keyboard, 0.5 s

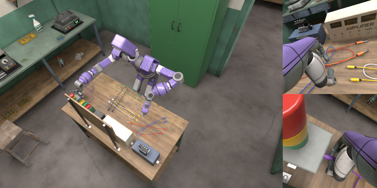R -794 1577 1120, 25 90 -36, -70 42 58, 1, tips 16 36 105, 19 58 107, 7 45 62, -10 43 55. L -103 1481 837, -23 97 5, 22 0 98, 13, tips 17 -27 106, 17 -67 108, 6 -43 74, -10 -41 66. Base. Camera 2427, -6 81 58, 100 8 0

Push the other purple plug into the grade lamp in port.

R> a2 s4 x1 thumb -1 1 -3
